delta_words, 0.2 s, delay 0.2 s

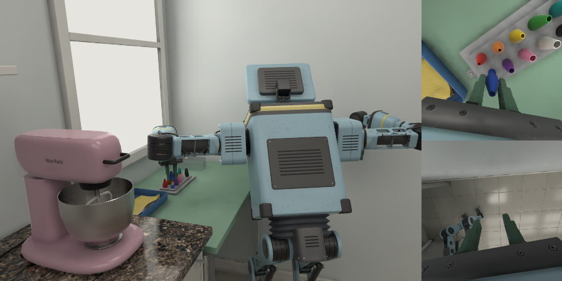R 745 493 1540, 0 100 0, 98 0 -19, 42. L -209 533 1431, 1 100 1, 91 -1 41, 24. Base. Camera 609, -1 24 97, 100 3 0

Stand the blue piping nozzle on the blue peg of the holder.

L right 2 down 25 near 1 close 4
